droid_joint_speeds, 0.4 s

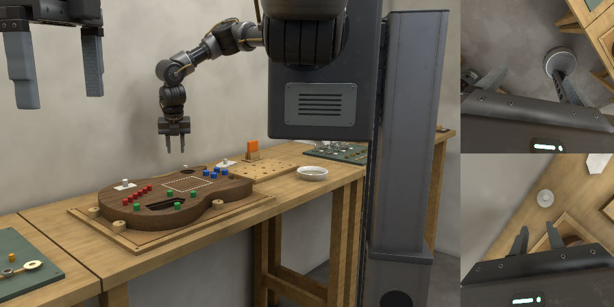R joints 97 44 -125 87 -67 -9 24, 557 -467 110, 10 -28 -96, -94 -33 0, 36. L joints 3 132 6 131 -65 36 140, 321 460 403, 0 0 -100, 0 -100 0, 110. Torso joints 833. Base. Camera 33 863 443, 23 -94 -24, -97 -23 -1

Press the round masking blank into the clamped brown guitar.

[-0.24, 0.14, 0.05, -0.17, 0.11, -0.34, -0.19, 0.67, 0.00, -0.01, -0.01, 0.00, 0.00, -0.01, -0.01, 0.00, 0.003, 0.000, 0.000, 0.000]
